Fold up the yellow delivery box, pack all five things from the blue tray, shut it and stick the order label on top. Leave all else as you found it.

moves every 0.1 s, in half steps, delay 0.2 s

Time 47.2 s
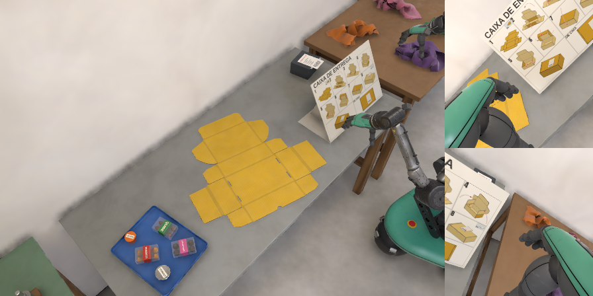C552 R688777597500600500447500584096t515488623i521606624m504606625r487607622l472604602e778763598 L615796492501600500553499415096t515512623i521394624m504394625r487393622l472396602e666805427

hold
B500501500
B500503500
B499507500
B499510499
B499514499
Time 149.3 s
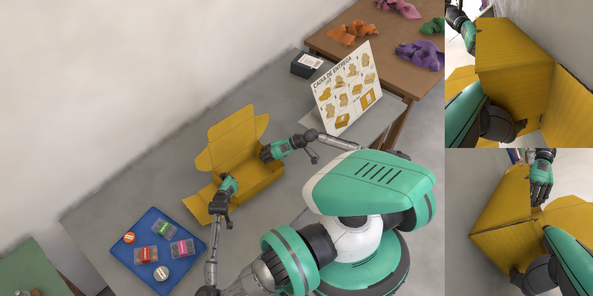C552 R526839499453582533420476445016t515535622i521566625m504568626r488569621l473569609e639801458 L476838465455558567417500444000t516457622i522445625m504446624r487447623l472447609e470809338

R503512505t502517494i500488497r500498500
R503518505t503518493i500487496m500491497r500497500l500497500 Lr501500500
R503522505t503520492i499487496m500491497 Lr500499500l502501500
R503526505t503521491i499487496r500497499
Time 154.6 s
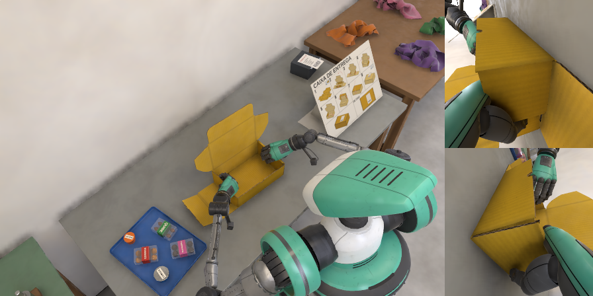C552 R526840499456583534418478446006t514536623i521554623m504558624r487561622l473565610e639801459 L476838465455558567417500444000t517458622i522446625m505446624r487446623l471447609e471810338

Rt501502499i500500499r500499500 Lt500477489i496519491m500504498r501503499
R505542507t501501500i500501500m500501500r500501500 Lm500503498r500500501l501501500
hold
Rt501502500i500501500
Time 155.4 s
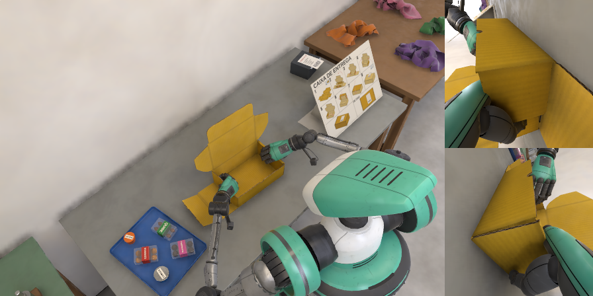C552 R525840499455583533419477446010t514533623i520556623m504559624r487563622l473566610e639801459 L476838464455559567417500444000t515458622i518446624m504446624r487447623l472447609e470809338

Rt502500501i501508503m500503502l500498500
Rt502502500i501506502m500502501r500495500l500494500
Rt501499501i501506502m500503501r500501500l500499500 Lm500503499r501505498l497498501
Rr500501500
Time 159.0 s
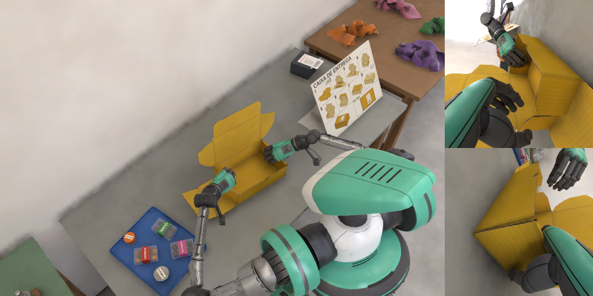C552 R529839498456582537418481446006t516535624i521555624m504557624r487559622l472561609e642800458 L476817454478576560414514451039t515480624i521426625m504426625r487425622l473423610e462796333

R520498483499510502500 L456500481474514457500t500503500i500496500m500496500r500496500l500497500
R521500484499510502500 L440514481475514458500t500505500i500496500m500496500r500496500l500496499
R519500484500508500500 L422530481475514458500t500507500i500493500m500493500r500493500l500494500
R517498486500508500500e524486497 L416540481479512463500
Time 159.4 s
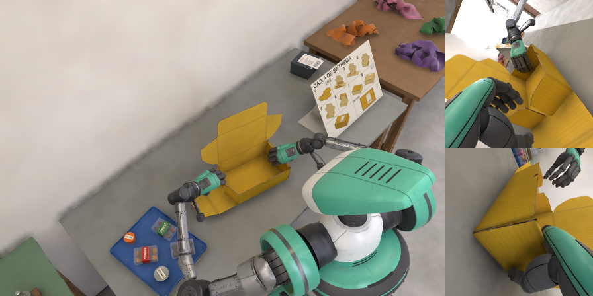C552 R533839495458582539415480451006t516535624i521555624m504557624r488558622l472561609e649799456 L470817450507588547416530455048t515485624i521421625m504421625r487421622l473418610e460796340

R516500487499508502500 L421540485482510472500
R515500489499506502500 L425540489484510476500
R509500492500504500500l501499500 L447530492486506483500l499498499
R503498497 L478514495492502494500
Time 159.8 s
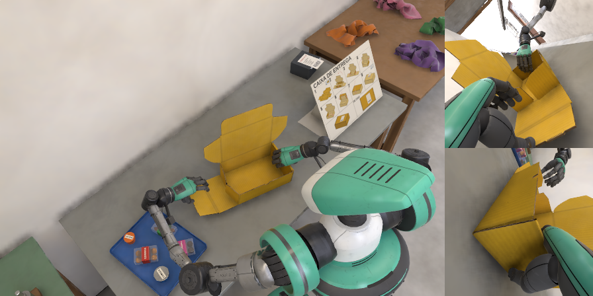C552 R537839492461582541412480457006t516535624i521555624m504557624r488558622l472561609e654796455 L454824445536588531423547457061t515491624i521415625m504414625r487414622l473412610e460797354

R500498497
hold
L500502500l500498499
hold
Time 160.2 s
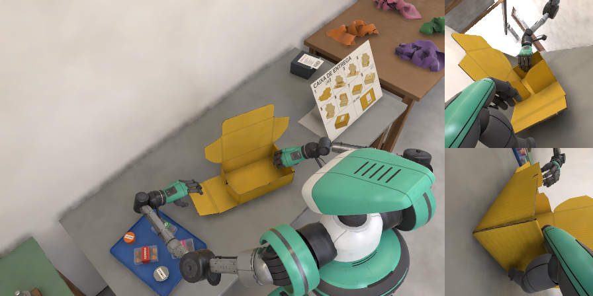C552 R538839491462582542411480459006t516535624i521555624m504557624r488558622l473561609e656796454 L448827444544586525425551457062t515492624i521414625m504414625r487414622l473413610e460795363

hold
hold
R500498497
hold
hold
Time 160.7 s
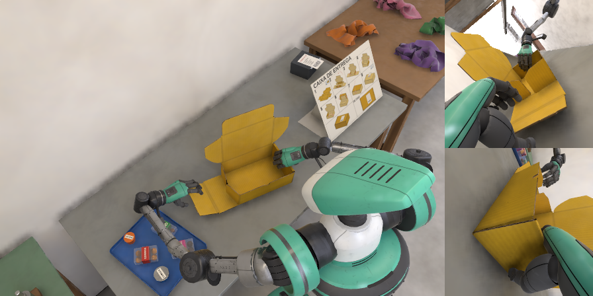C552 R538839491462582542411480459006t516535624i521555624m504557624r488558622l473561609e656796454 L448828444544586525425550457062t515492624i521414625m504414625r487414622l473415610e460795363

R500500500 L500502500
R500504500500500500500 L503512503500502500500
R500508500501500498500 L506524502500504500500
R500508500503500497500i499493497 L505530504500504500500
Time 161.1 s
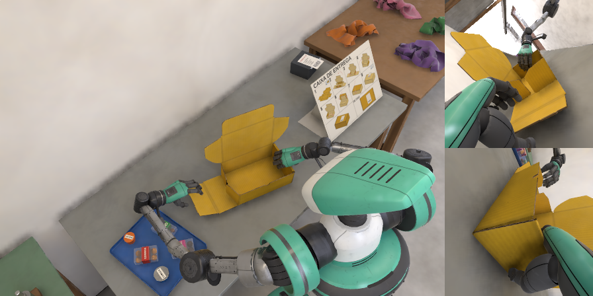C552 R538839491462582542411480459006t516535624i521555624m504557624r488558622l473561609e656796454 L447828444543586525425550457062t515492624i521414625m504414625r487414622l473415610e460795363

R501510498503500497500 L505532504500504500500
R501512498503500497500 L506532505500504500500
R501516498504500495500 L506528505
L505516504499502502500
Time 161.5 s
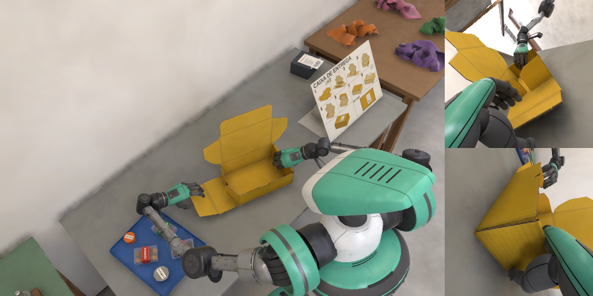C552 R538840491464583543411483459005t516535624i521555624m504557624r488558622l473561609e655796455 L449835445544586524424550459062t515492624i521414625m504414625r487414622l473415610e462796366

hold
L500500500
hold
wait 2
L500498500
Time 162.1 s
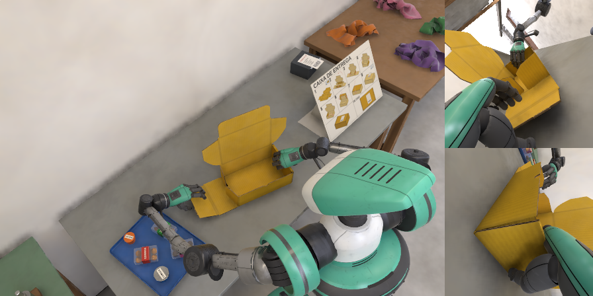C552 R538840491466584543410485459005t516535624i521555624m504557624r488558622l473561609e654797455 L449838445544587523423550460062t515492624i521414625m504414625r487414622l473415610e463797368

L504494498
L504494498
hold
hold
L493470505500498500500
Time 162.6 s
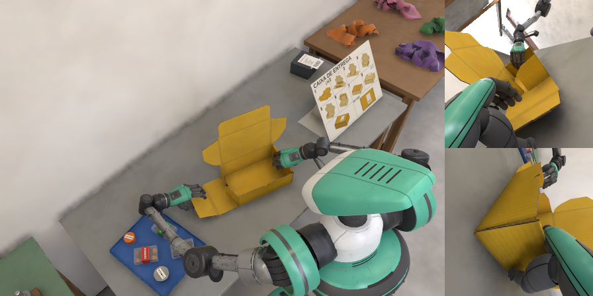C552 R538840491466584543410485459005t516535624i521555624m504557624r488558622l473561609e654797455 L450837445544587523423550460062t515492624i521414625m504414625r487414622l473415610e463797367

L492446512499496502500
L520454517494498510500
L554482520492500519500e496506465
L577506521489502522500e499512465
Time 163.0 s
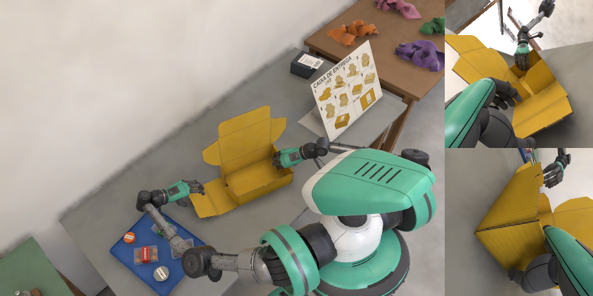C552 R538840491466584543410485459005t516535624i521555624m504557624r488558622l473561609e654797455 L449830446542588523423548458062t515492624i521414625m504414625r487414622l473415610e462796367

L587522521488504521500e505516478
L574532524494502513500e511518493
L554534523499500504500
L541524519
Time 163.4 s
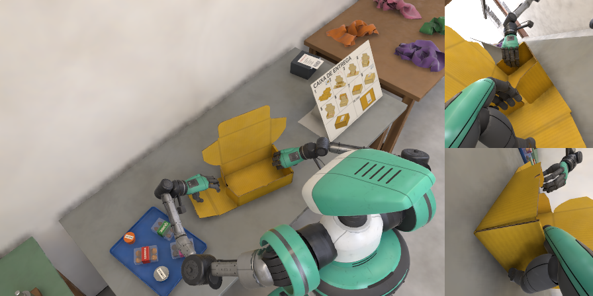C552 R538840491466584543410485459005t516535624i521555624m504557624r488558622l473561609e654797455 L463832450530594515416533456062t515492624i521414625m504414625r487414622l473415610e462798361

L535512517
L537502518
L537500518
L535500517
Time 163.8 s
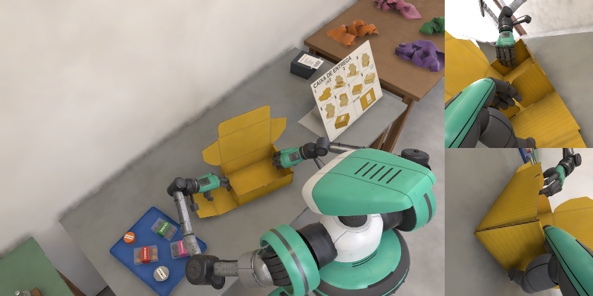C552 R538840491466584543410485459005t516535624i521555624m504557624r488558622l473561609e654796455 L474837454528595514416531456062t515492624i521414625m504414625r487414622l473415610e464801362

L533502517
L521502510
L507500504
hold
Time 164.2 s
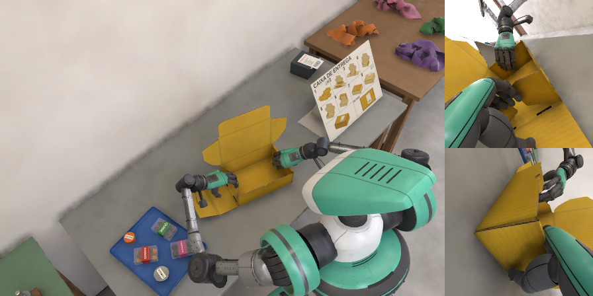C552 R538840491466584543410485459005t516535624i521555624m504557624r488558622l473561609e654796455 L482837458528595514416531456062t515492624i521414625m504414625r487414622l473415610e466803364

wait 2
L496500499
L477498491
L457494482
L450492476
